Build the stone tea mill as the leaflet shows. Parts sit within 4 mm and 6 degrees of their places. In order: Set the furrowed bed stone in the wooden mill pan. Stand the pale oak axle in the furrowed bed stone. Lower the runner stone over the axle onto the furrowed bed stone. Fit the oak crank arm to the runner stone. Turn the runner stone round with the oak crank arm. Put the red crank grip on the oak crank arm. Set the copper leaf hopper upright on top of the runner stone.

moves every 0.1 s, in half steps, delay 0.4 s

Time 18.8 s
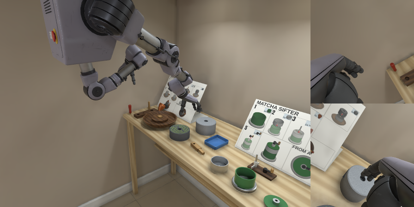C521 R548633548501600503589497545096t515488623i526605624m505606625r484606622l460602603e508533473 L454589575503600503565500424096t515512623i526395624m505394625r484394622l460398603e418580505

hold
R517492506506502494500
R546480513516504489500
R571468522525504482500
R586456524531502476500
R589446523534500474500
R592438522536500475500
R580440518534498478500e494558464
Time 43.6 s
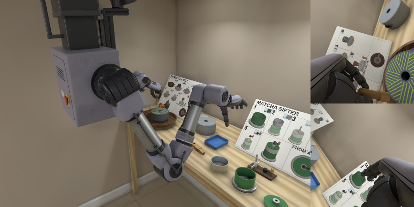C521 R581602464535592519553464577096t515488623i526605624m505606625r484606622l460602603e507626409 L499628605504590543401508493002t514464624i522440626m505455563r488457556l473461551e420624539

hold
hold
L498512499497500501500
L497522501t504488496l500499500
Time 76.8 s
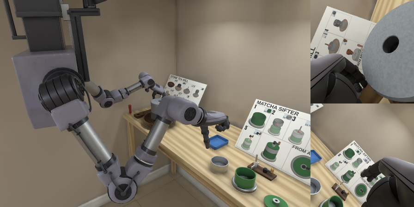C521 R553602421539592509571464561096t515489623i526604625m505604625r489540566l473538560e467626387 L503638620495593537400498494034t515483625i522435625m505435624r488458556l472461551e419610555

L562498490t500499500m500492501r500501505l500501504
L559498484t500495500i500496500
L558498477t500491500r500500502
L557498471t500489500
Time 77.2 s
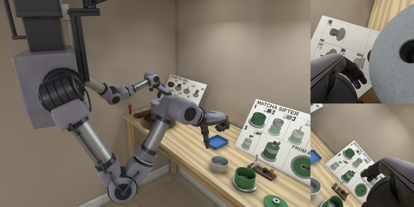C521 R553602421539592509571464561096t515489623i526604625m505604625r489540566l473538560e467626387 L514639621500593537400498504051t515491624i523424625m505425625r489459561l473462555e432604554

L554496465t501487500
L550496460t502487500
L547498453t503486500
L541500450t504488500
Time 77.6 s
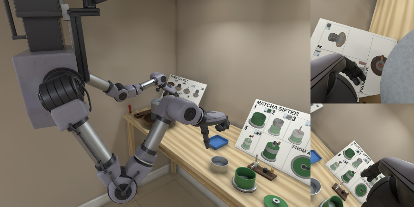C521 R553602421539592509571464561096t515489623i526604625m505604625r489540566l473538560e467626387 L525639618500593537400498504065t514497624i524417625m505417626r489460565l473463559e443599550

L536500447t505488500
L533500445t506488500
L526502441t506489500
L519502437t507491500
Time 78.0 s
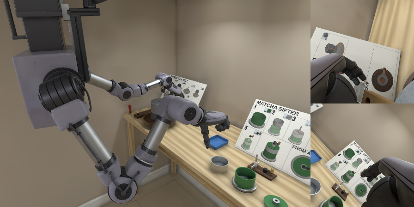C521 R553602421539592509571464561096t515489623i526604625m505604625r489540566l473538560e467626387 L535639611500593537400498504061t512493624i524417625m505417626r489460566l473463559e450597545

L513502436
L508504437t507494501
L500506437t507496501
L494506436t507498501
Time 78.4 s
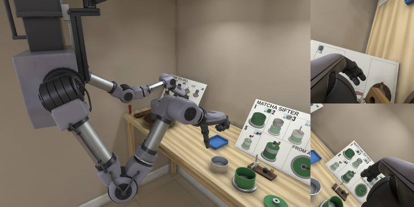C521 R553602421539592509571464561096t515489623i526604625m505604625r489540566l473538560e467626387 L540638601500593537400499505056t512488624i524417625m505417626r489460566l473463559e452599539

L489506437t508499500
L483506439t507501500
L476508443t508502500
L470508445t507504500
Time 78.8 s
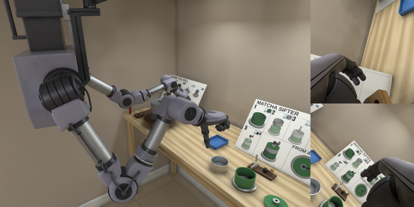C521 R553602421539592509571464561096t515489623i526604625m505604625r489540566l473538560e467626387 L542638590501593538400499505052t513484625i524417625m505417626r489460566l473463559e451605531

L470508452t507505500
L473508463t506506500
L481508477t505508500
Lt504508500
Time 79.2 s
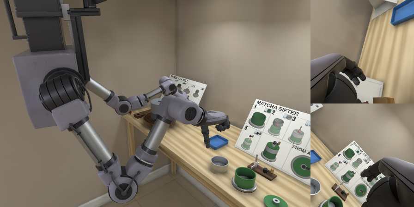C521 R553602421539592509571464561096t515489623i526604625m505604625r489540566l473538560e467626387 L539638579501593538400499505051t515483625i524417625m505417626r489460566l473463559e447612524

Lt503509500
Lt502509500
L497504498t502509500
L502496504t501509500
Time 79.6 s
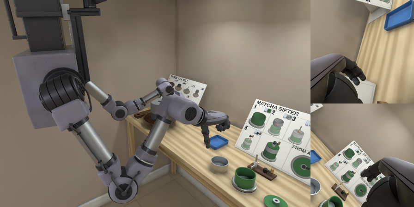C521 R553602421539592509571464561096t515489623i526604625m505604625r489540566l473538560e467626386 L534638572501593537400499505053t518484624i524417625m505417626r489460566l473463559e443617519

L508486507t501509500
L508478507t500508499
L502474504t498501500
L500484500t497496500
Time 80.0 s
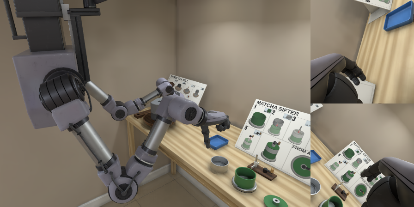C521 R553602421539592509571464561096t515489623i526604625m505604625r489540566l473538560e467626386 L534638571501593537400499504056t518488625i524417625m505417626r489460566l473463559e443616519

L500494500t497494500
hold
hold
L487482511500496500500t500498500i500502500m500502500
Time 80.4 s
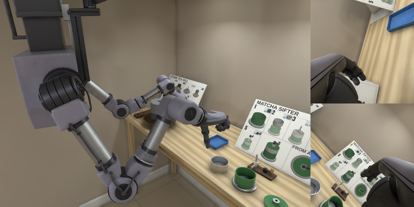C521 R553602421539592509571464561096t515489623i526604625m505604625r489540566l473538560e467626387 L535633572500593537400499504064t518495624i524417625m505417626r489460566l473463559e446614520

L469464521500492500500t500497500
L449452535503486499500t500488500i500506500m500506499r500500498l500499499
L433450546502480501500t500498500i500501500m500501499r500500501l500500501
L420454555500476500500r500500501l500500501
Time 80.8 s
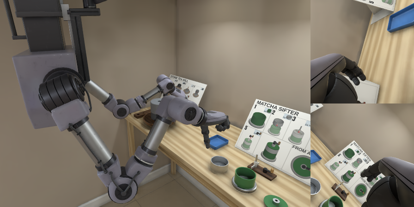C521 R553602421539592509571464561096t515489623i526604625m505604625r489540566l473538560e467626387 L535633572500593537400499504058t515490624i524417625m505417626r489460566l473463559e446614520

L411460563502474501500m500498500r500500501l500500501
L404472566502472501500
L402480567502472501500
L402488567502472501500
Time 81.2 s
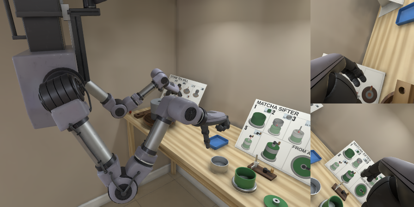C521 R553602421539592509571464561096t515489623i526604625m505604625r489540566l473538560e467626386 L523623580496593537400499492048t515484624i523421625m505421625r489460566l473463559e442616526

L401496569502472501500
L401504569502472501500
L403508568502472501500
L403516568502472501500
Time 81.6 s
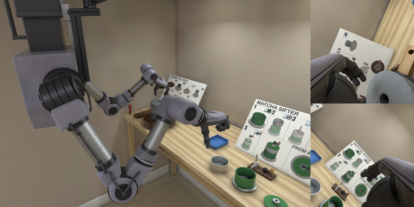C521 R553602421538592509571464561096t515489623i526604625m505604625r489540566l473538560e467626386 L503617595489592537404500473053t515487624i524419625m505419625r489460566l473462560e429617539

L403522568500472500500
L403532565500472500500
L407540566502474501500
L411550563502474501500
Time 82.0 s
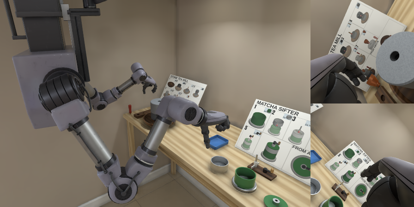C521 R553602421538592509571464561096t515489623i526604625m505604625r489540566l473538560e467626386 L482618609481592535412500453053t515487624i524419625m505419625r489460566l473462560e407614554

L417558557500476500500
L429564548501480498500
L443566540503484499500
L457560528502488501500
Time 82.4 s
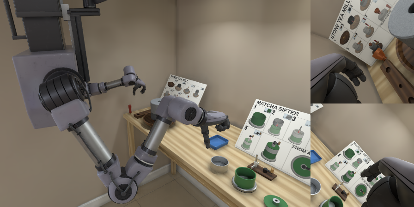C521 R553602421538592509571464561096t515489623i526604625m505604625r489540566l473538560e467626386 L461626623474591531423500437053t515487624i524419625m505419625r489460566l473462560e381601568

L475548515500492500500
L488526509
hold
hold
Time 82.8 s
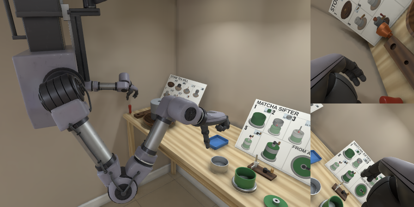C521 R553602421538592509571464561096t515489623i526604625m505604625r489540566l473538560e467626386 L447639633470591528432500426053t515487624i524419625m505419625r489460566l473462560e369591571

hold
hold
hold
L500520500t500496500i500503500m500503500
L500540500t500495500i500505500m500504500
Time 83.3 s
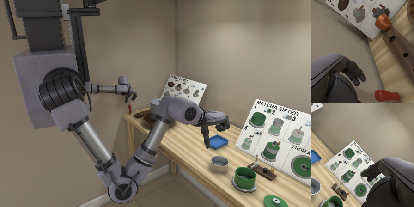C521 R553602421539592509571464561096t515489623i526604625m505604625r489540566l473538560e467626387 L445644634469591527434500425053t515487624i524419625m505419625r489460566l473462560e369594569

L499546497t500495500m500504500
L501540498t500496500i500505500m500504500
L500536500t500496500i500505500m500504500
L500534500i500505500m500504500
L500520500t500497500i500505500m500504500
